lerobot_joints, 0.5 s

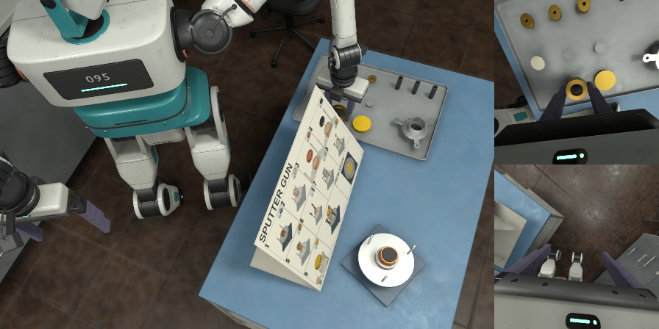R joints 117 24 -93 92 -65 97 -111, 433 -79 358, 0 0 -100, 0 -100 0, 128. L joints 39 127 -108 121 -92 24 135, 52 544 35, 0 0 -100, 57 82 0, 52. Torso joints 337. Base. Camera 726 337 1127, -44 -6 -89, 9 99 -12
{"right_j1.pos": 117.0, "right_j2.pos": 24.2, "right_j3.pos": -93.2, "right_j4.pos": 92.4, "right_j5.pos": -65.0, "right_j6.pos": 96.8, "right_j7.pos": -111.0, "right_grip.pos": 100, "left_j1.pos": 38.5, "left_j2.pos": 126.6, "left_j3.pos": -108.1, "left_j4.pos": 121.0, "left_j5.pos": -91.5, "left_j6.pos": 23.6, "left_j7.pos": 135.4, "left_grip.pos": 40, "t1.pos": 336.7, "forward.pos": 0.0, "left.pos": 0.0, "turn_left.pos": 0.0}

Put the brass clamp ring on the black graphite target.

{"right_j1.pos": 117.0, "right_j2.pos": 24.2, "right_j3.pos": -93.3, "right_j4.pos": 92.3, "right_j5.pos": -65.0, "right_j6.pos": 96.7, "right_j7.pos": -111.1, "right_grip.pos": 100, "left_j1.pos": 43.9, "left_j2.pos": 129.1, "left_j3.pos": -95.4, "left_j4.pos": 107.4, "left_j5.pos": -69.0, "left_j6.pos": 43.2, "left_j7.pos": 117.2, "left_grip.pos": 32, "t1.pos": 337.0, "forward.pos": 0.0, "left.pos": 0.0, "turn_left.pos": 0.0}
